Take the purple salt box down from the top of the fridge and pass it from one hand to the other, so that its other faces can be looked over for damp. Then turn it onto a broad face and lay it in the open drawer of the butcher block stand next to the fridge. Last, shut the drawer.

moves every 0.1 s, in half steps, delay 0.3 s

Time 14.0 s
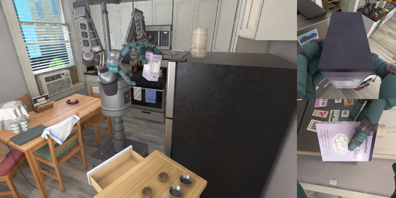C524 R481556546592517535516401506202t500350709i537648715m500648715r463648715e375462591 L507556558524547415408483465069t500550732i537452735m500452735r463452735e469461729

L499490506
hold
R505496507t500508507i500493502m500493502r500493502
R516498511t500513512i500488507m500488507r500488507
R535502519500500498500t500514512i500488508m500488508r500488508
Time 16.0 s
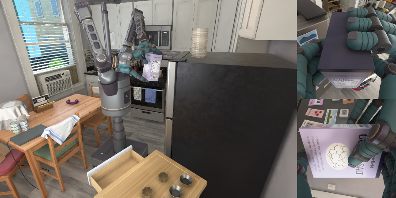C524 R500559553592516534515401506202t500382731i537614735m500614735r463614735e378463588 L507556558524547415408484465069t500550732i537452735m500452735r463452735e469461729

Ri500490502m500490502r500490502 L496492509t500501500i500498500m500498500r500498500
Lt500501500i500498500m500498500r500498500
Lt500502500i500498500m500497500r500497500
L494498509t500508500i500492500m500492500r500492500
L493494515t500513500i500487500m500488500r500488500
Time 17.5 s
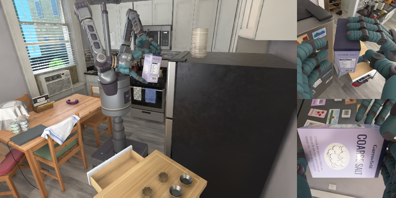C524 R499562552592520535518402508202t500377730i537609735m500609735r463609735e379463587 L503541579524546415408484465107t500569732i537433734m500433735r463434735e450458752

R464576454482490529500 L576416505500498500500
R463580452480490531500 L581416502500496500500
R463582452480492531500t500524508i500489503m500489503r500489503 L580416500
R462580454478492530500 L571424502
R462580456477492532500 L556434503
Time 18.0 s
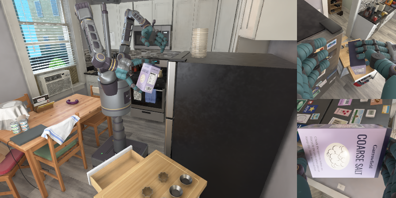C524 R491583541581545538538411524202t500377730i537609735m500609735r463609735e383466580 L519523582524547415408483464107t500569732i537433734m500433735r463434735e449459754

R462580456477492532500 L540452504496496497500
R462580454477494532500 L524468503
R462580454477494532500 L509484504
R462580454477492532500
R464580454477492532500e530520471
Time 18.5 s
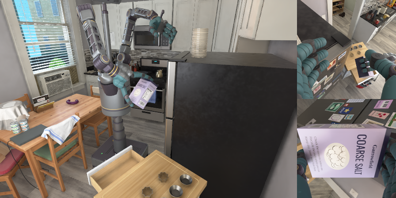C524 R482607528562571533557430544202t500377730i537609735m500609735r463608735e389470573 L533509581526547416409483463107t500569732i537433734m500433735r463434735e454459751

R464580454477492532500
R464580454477492532500 L497496505500500500500
R464580454475492532500
R466580456475492534500
R466580456475492532500
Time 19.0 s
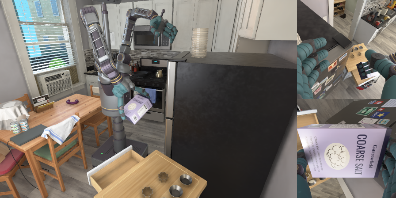C524 R473631515537590523568457559202t500377730i537609735m500609735r463609735e398476565 L534509581526546415409484463107t500569732i537433734m500433735r463434735e454459752

R466580456478492530500
R462582454478492528500
R462582454481492523500
R460584453484494517500
R458584453490498510500
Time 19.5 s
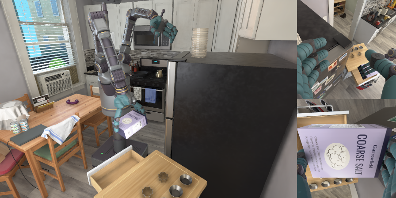C524 R463656502510599508571487570202t500378730i537610735m500609735r463609735e415485557 L534509581526547416409484463107t500569732i537433734m500433735r463434735e454459752

R459584451493500505500
R457582451
R458584453494500501500
R461586460494500501500e516576452
R470586467
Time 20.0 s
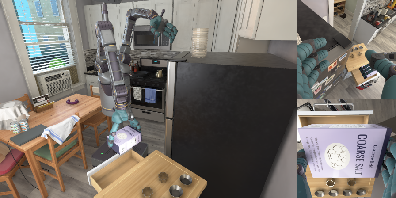C524 R455678490501600502569498572202t500378730i537610735m500610735r463609735e424498547 L534509581526547415409484463107t500569732i537433734m500433735r463434735e453459752

R478578479
R484564487 L499496506
R493544496
R496524501
R499502504
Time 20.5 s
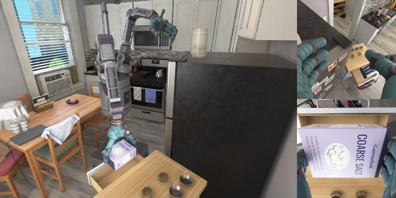C524 R448703481500600502569499572202t500378730i537610735m500610735r463609735e427518534 L534509581526547415409484463107t500569732i537433734m500433735r463434735e453459752

R499490504
hold
hold
hold
hold
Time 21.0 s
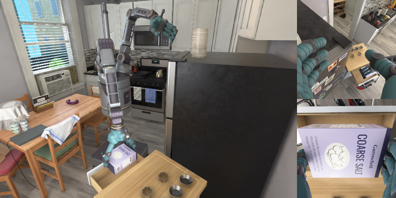C524 R447709480501600500569499572202t500378730i537610735m500610735r463609735e427524531 L534508581526547415409484463107t500569732i537433734m500433735r463434735e453459752

L498496508
L498496512
hold
hold
hold
hold
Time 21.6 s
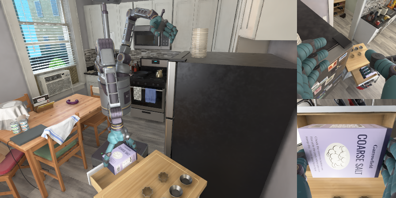C524 R447709480501600500569499572202t500378730i537610735m500610735r463609735e427524531 L534509581526547416409484463107t500569732i537433734m500433735r463434735e453459752

R499502504
R499518504498500502500
R501546506
R501566504
R499582504
R498584502498498500500
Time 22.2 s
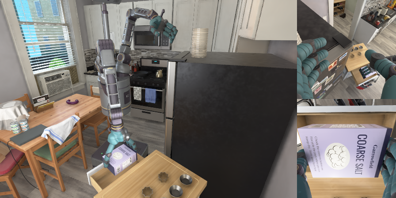C524 R447712480500600500569500572202t500378730i537610735m500610735r463609735e428526530 L533509582526547415409484463107t500569732i537433734m500433735r463434735e453459752

R497578504
R497570504
R497552504e512556492
R499536504
R500516502
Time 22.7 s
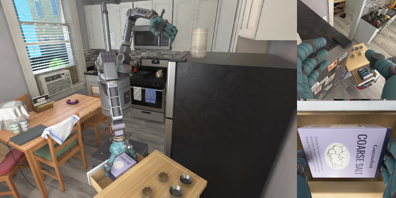C524 R448735480499600500569500573202t500378730i537610735m500610735r463610735e431546525 L533509581526547416409484463107t500569732i537433734m500433735r463434735e453459752

R497504504
hold
R497496504
hold
hold
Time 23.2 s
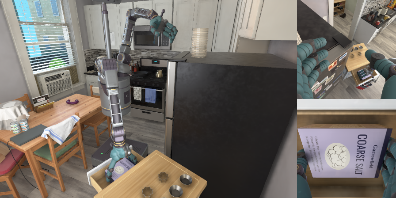C524 R448745480500600500569500573202t500378730i537610735m500610735r463610735e432556523 L533508582526547415409484463107t500569732i537433734m500433735r463434735e453459752

hold
hold
R499494506
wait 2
R499492504t500511505i500494502m500494502r500494502
R499490504t500499500i500500501m500500501r500500501
Ri500501500m500501500r500501500
Rt500499500i500501500m500501500r500501500
Rt500499500i500502500m500502500r500502500
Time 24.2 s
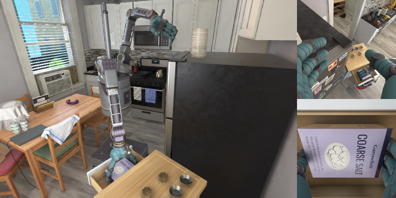C524 R447745480500600500569500573202t500377730i537611735m500610735r463610735e432556523 L533509582526547415409484463107t500569732i537433734m500433735r463434735e453459752

R498492502t500498499i500503500m500503500r500503500
R498482502t500494496i500510497m500510497r500510497
R499468504t500490493i500514493m500514493r500514493
R497446505498500500500t500487490i500518490m500517490r500517490
R494430509496500497500t500485487i500513490m500518487r500513490
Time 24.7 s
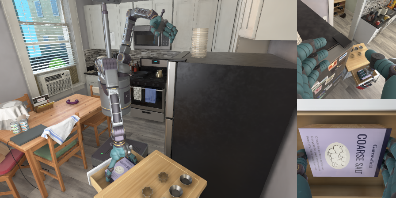C524 R447744480500600499569501573202t500374729i537615734m500615734r463615735e432554523 L533509582526547415409484463107t500569732i537433734m500433735r463434735e453459752

R482418519495498495500t500482485i500519487m500519487r500519487
R470420529492498490500i500517489m500516490r500518489
R457434540487496485500t500493494i500512493r500513493
R445454550482496480500
R438478557480494478500t500500499
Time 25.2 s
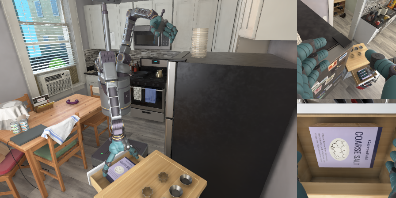C524 R445730482502600495568502573202t500355713i537640719m500641718r463639720e426536526 L534509582526547415409484463107t500569732i537433734m500433735r463434735e453459752

R433492558480494478500e359500480
R435504560480494476500e362524478
R439510561480496476500e355542479 L499498504
R439516561480496476500e353560481
R440520555480494476500e362574485
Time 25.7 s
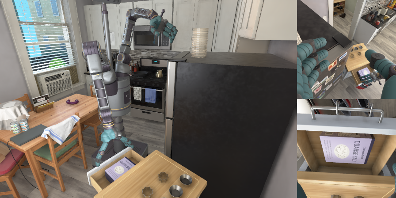C524 R433722493517596480566505575202t500351709i537647715m500647715r463648715e404528524 L533508582526547415409484463107t500569732i537433734m500433735r463434735e453459752

R447526549481494474500e367594490
R457536540479494473500e377606492
R467548530478494475500e393624497
R477558522480494478500e405634503
R487568516483496482500e427630506
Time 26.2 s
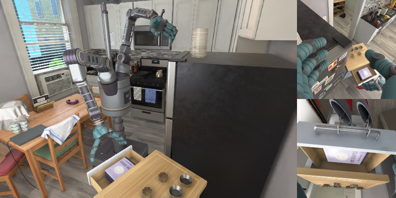C524 R419726505535587464563507577202t500351709i537647715m500647715r463648715e374542520 L533508582526547415409484463107t500569732i537433734m500433735r463434735e454459752

R492572509489498485500
R502570498493500493500
R511562488496500497500
R527542477
R538522465
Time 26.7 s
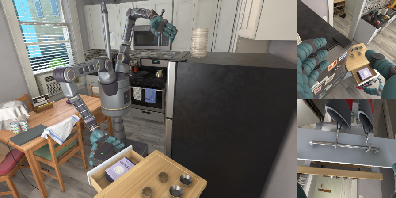C524 R415743509551573453561508579202t500351709i537647715m500647715r463648715e353576520 L533509582526547415409484463107t500569732i537433734m500433735r463434735e454459752

R550506453e537502489
R558498446
R573496431
R580496426t500502502r500498501 L500496500
R583496423e558490487
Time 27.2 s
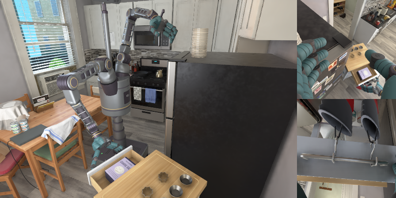C524 R422751502550572452562508578202t500349707i537647715m500647715r463650714e359582519 L533509582526547415409484463107t500569732i537433734m500433735r463434735e454459752

R580494424t500503502r500498501e551492490 L500498502
R578494426t500504503r500498501
R578494428r500497501
R575494429t500505503
R573494431e546502495
